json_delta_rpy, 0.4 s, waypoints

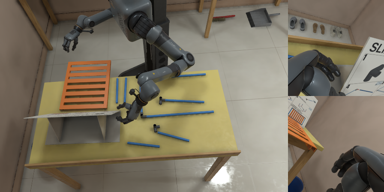R 465 -173 786, 52 26 -82, 74 35 58, 35, tips 16 21 123, 26 72 124, 6 72 124, -13 40 67. L 376 529 943, 61 -62 -50, -39 -78 49, 35, tips 16 -21 124, 26 -72 125, 6 -72 125, -13 -40 67. Base. Camera 453 1108 2051, -18 -47 -86, -89 46 -6

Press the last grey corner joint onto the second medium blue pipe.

{"right": {"position": {"x": -0.1, "y": 0.0, "z": 0.0}, "thumb": {"thumb_x": 0.1, "thumb_y": 0.1, "thumb_z": 0.0}, "index": {"index_x": -0.1, "index_y": -0.4, "index_z": -0.1}, "middle": {"middle_x": 0.0, "middle_y": 0.7, "middle_z": 0.0}, "ring": {"ring_x": 0.0, "ring_y": 0.0, "ring_z": 0.1}}, "left": {"position": {"x": -21.5, "y": 21.3, "z": 18.1}, "rotation": {"roll": 0.0, "pitch": 0.1, "yaw": -0.1}, "thumb": {"thumb_x": 0.1, "thumb_y": 0.0, "thumb_z": 0.0}, "index": {"index_x": -0.3, "index_y": -0.1, "index_z": 0.0}, "middle": {"middle_x": 0.0, "middle_y": -0.1, "middle_z": 0.0}, "ring": {"ring_x": -0.2, "ring_y": 0.0, "ring_z": -0.7}}}
